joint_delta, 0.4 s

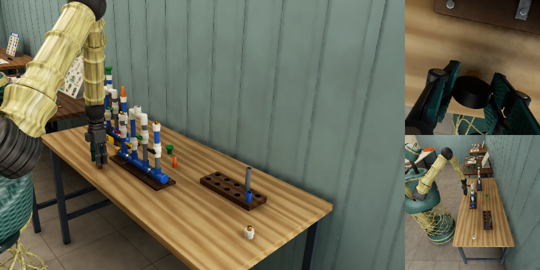R joints 135 -15 33 112 -31 -26 78, 570 131 47, 0 0 -100, -27 -96 0, 42. Torso joints 538. Base. Camera -257 -1084 720, 74 57 -36, 62 -78 3

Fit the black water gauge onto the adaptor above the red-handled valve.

R516519514504498478497490
